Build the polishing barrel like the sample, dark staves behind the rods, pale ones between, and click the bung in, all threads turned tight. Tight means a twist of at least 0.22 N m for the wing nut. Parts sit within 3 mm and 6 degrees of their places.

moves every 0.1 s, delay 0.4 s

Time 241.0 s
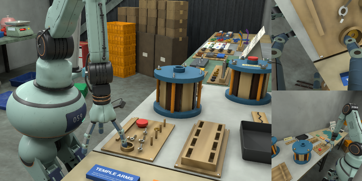C519 R474623464502600499525499403142t500418646i565537649m429541647e462478486

R503497499i520511490
Ri521511489
Ri522511488
Ri523512488
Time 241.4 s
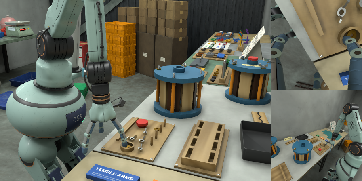C519 R475622464504600500525499403142t500418646i564538649m429541647e461477487

Ri523512487
Ri524512487
Ri525512486
R503501498500500501500i525513485
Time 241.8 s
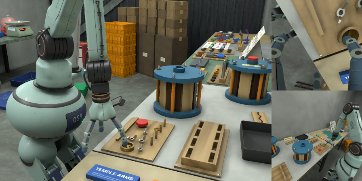C519 R474621464504600500525499403142t500418646i566539648m429541647e460476487

R504500498500500502500i525513484
R504501498500500503500i524513484
R502503499501500504500i508505494
Ri488494508
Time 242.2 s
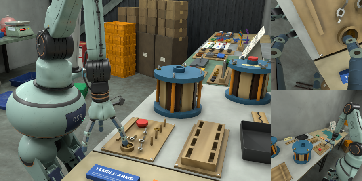C519 R474621464504600500525498403142t500418646i567539649m429541647e460476487

Ri483491511
Ri485492509
hold
R500499500500500501500
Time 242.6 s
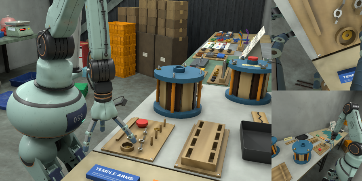C519 R476621463502600500525499403142t500418646i588550636m429541647e460476488

R499497501501500502500
R498496501501500503500
R497497501501500504500
R497498501501500504500
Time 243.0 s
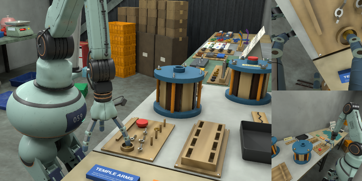C519 R475621464501600500525500403142t500418646i572541646m429541647e460476488

R497498501501500504500
R497499500501500504500
R498501500501500504500
R499502500
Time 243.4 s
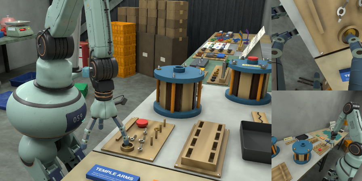C519 R474619464496600502525503403142t500418646i571541646m429541647e461475489

R499504500
R498505501
R499505500500500499500
R499505500
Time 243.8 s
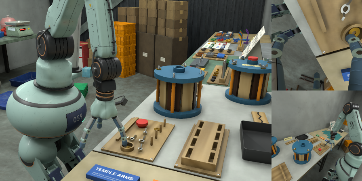C519 R473619464491600503525505403142t500418646i571541646m429541647e462476489

R499504500499500498500
R500504500499500498500
R502504500500500498500i498499501
R502504500500500498500i497499501
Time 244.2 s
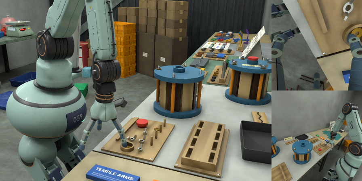C519 R472621464492600503525505403142t500418646i572541646m429541647e462477487

R502503499500500498500
hold
Ri498499501
R501501500500500501500
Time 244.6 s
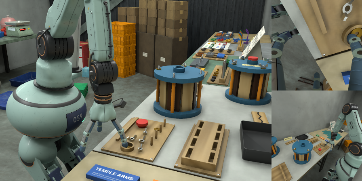C519 R473622464496600502525503403142t500418646i572542646m429541647e462477487

hold
Ri498500501
R500501500i499500501
R500498500501500502500
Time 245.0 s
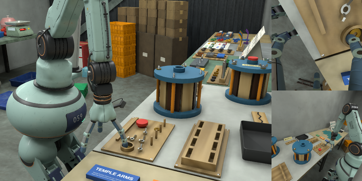C519 R473623464498600501525502403142t500418646i571541646m429541647e462477486

R500495500501500503500
R500493500501500504500i500501500
R499494500501500504500i501500499
R497497500
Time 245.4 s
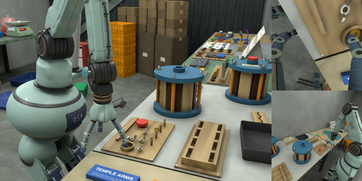C519 R473622464497600501525502403142t500418646i570541647m429541647e462477487

R497501501
R498503501
R498504501500500499500
R499505500499500498500
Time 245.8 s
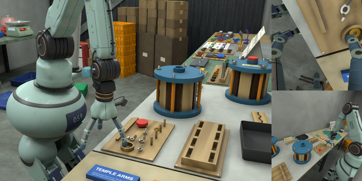C519 R473620464492600503525505403142t500418646i570541647m429541647e461476488

R499505500499500498500
R500504500499500498500
R501503500i498499501
R502502500500500498500i498499502
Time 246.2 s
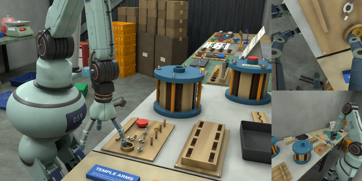C519 R472621464493600503525504403142t500418646i572541646m429541647e462477488

R503501499500500498500i498499502
R503501499499500498500
R503501499
hold
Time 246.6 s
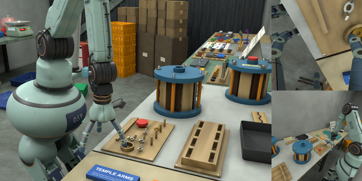C519 R473623464496600501525502403142t500418646i572541646m429541647e462477487

Ri502502498
Ri503503498
Ri504503497
Ri505504497
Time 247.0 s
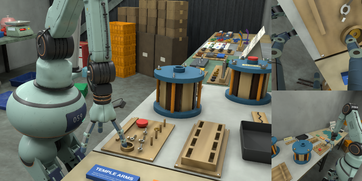C519 R474623464499600500525501403142t500418646i568539649m429541647e462477486

hold
Ri506504497
R500500500
R500499500i507505497
R500498500
R500497500i508505497
R500496499
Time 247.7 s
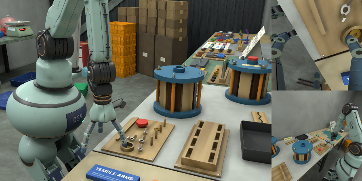C519 R474623464498600500525501403142t500418646i568539647m429541647e462477486

R500496499i508504496
R501496499
R502496499
R503496499
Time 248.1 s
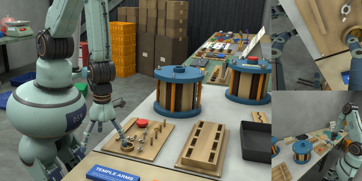C519 R473622464498600501525501403142t500418646i569541647m429541647e461477487

R503497499
R502498499i506504497
R502499499
hold
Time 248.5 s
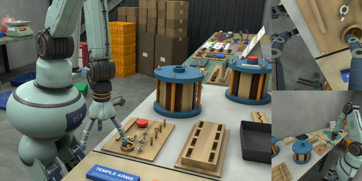C519 R473620464498600501525501403142t500418646i571541647m429541647e460476488

Ri501502499
hold
Ri500501499
Ri499501500
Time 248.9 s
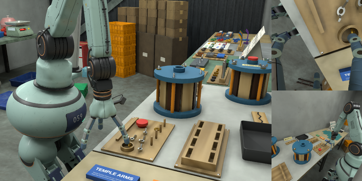C519 R474619464499600500525501403142t500418646i575543645m429541647e460475489

hold
R501500500i498500501
R502499499
R503499499i498500501
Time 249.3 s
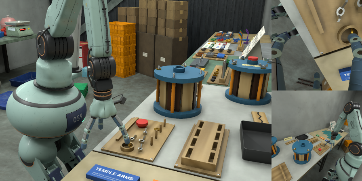C519 R474619464499600500525500403142t500418646i574543645m429541647e460475489

R503499499i498500501
R502499499
R502499499i499500500
R501499500i500499500
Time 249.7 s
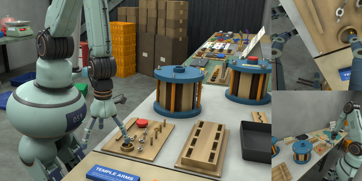C519 R475619464499600500525501403142t500418646i573542646m429541647e460475489

R501499500
hold
hold
hold
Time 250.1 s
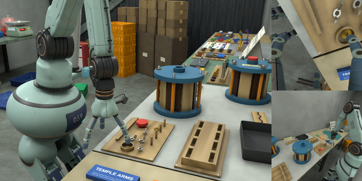C519 R476618463498600500525501403142t500418646i571542646m429541647e460475490

R499502501501500502500
R497504501501500503500
R497505500501500504500
R498504500501500504500
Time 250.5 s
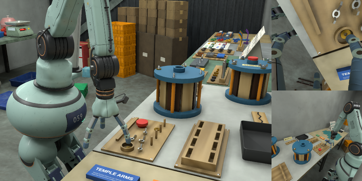C519 R476618463498600500525501403142t500418646i571541646m429541647e460475490

R498505501501500503500
R499505501
R500503500
hold
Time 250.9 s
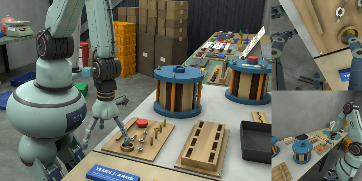C519 R475620464493600502525504403142t500418646i571541646m429541647e462476488

R502500499
hold
R502500500
R501499500
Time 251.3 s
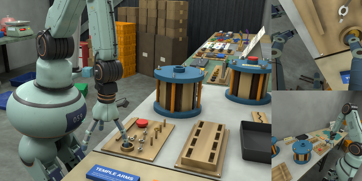C519 R474621464492600503525505403142t500418646i571541646m429541647e463477488

R500498500
R498496500
R496497501
R495499502
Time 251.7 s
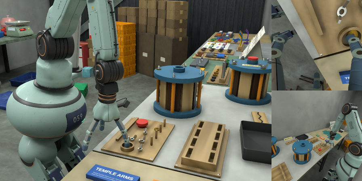C519 R475621464492600503525505403142t500418646i571541646m429541647e463477488

R496500501
hold
hold
hold
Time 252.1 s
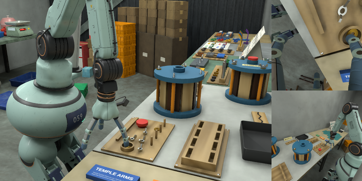C519 R474620464492600503525505403142t500418646i571541646m429541647e462476488

R498500501
R496501501
R497503501
R498504500500500499500
R499505500500500498500
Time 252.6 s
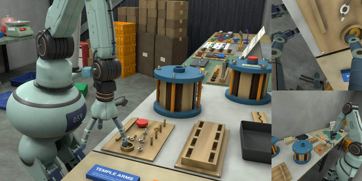C519 R473620464492600503525505403142t500418646i571541646m429541647e462476488

R499505500499500498500
R500504501499500498500i498499501
R501503501499500498500
R501502500500500498500
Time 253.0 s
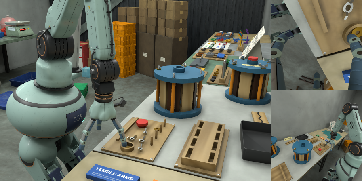C519 R472621464493600503525504403142t500418646i572542646m429541647e462477488

R502501499500500498500i498498501
R503501499499500498500i498498501
R503501499
hold
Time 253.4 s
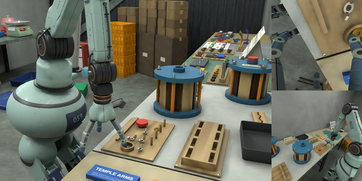C519 R472623464496600501525502403142t500418646i572542646m429541647e462477487

Ri501501500
hold
Ri503502499
hold
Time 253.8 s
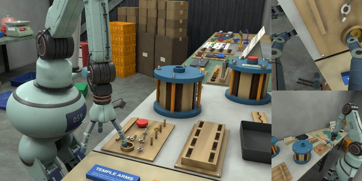C519 R473623464498600501525501403142t500418646i568539648m429541647e462477486

Ri504503498
R501500500
R501498500i505504498
R501496499501500501500
R501495499501500502500i506504497
R502495499500500502500i507504496
R501495499500500502500
R501496499500500502500
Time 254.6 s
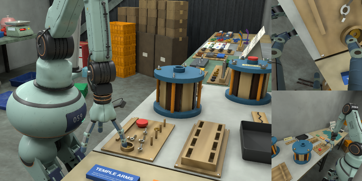C519 R473622464498600501525501403142t500418646i568540648m429541647e462477487

R500497500501500502500i507505496
R500498500501500502500i507505496
R500498499
R501498499500500501500
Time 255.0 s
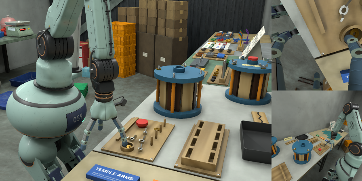C519 R474620464495600502525503403142t500418646i569540647m429541647e461476488

hold
R501500500500501501500i505503498
hold
R501501499500500500500
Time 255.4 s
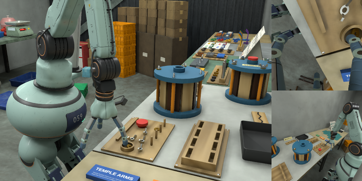C519 R473619464493600503525504403142t500418646i572542646m429541647e461476489

R501501499500500499500
Ri505503498
R501501499499500499500
R502501499499500498500i505502498
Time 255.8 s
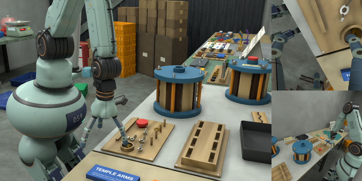C519 R473619464492600503525505403142t500418646i571541646m429541647e461476489

R502501499499500498500
R501501499499500498500
R502502499499500497500
R502502500500500497500i505504496
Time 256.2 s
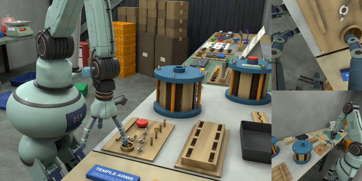C519 R473619464494600502525503403142t500418646i571541647m429541647e461475489

R502502499500501497500
R502501499499500498500
R502501499
R502500500500500500500
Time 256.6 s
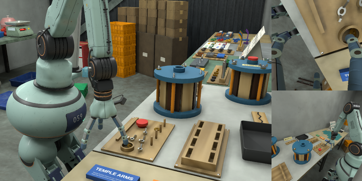C519 R474619464499600501526501403142t500418646i571541647m429541647e460475489

R502500499i502502499
R502500499i499499501
Ri497498502
R502499500i496497502
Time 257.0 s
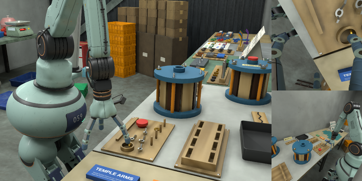C519 R475619464501600500526499403142t500418646i573543645m429541647e460475489

R502499499i497498502
R502498499
R502498499
R503499500
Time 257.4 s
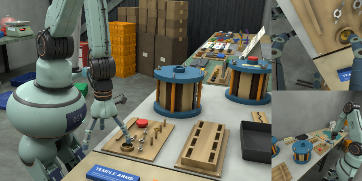C519 R476619464501600500525500403142t500418646i573542645m429541647e460475489

R503499500
hold
hold
hold
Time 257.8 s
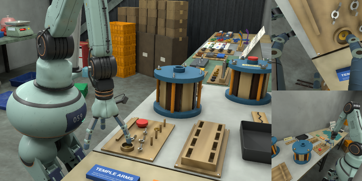C519 R476618463501600500525500403142t500418646i571541647m429541647e460475489

R500499500
hold
Re496502505
Re493504508
R500499500e492505511
Re490505512
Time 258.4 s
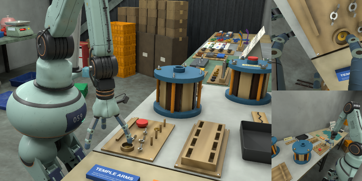C519 R477618463501600500525500403142t500418646i571541647m429541647e460474490

Re490507513
Re489508514
Re488509514
Re488510515
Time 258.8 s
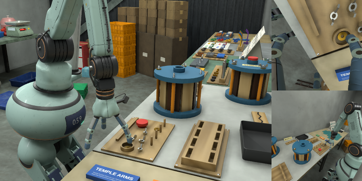C519 R477618463501600500525500403142t500418646i571541647m429541647e458476493

Re488511515
Re488511514
Re489512514
R500500500e489512513
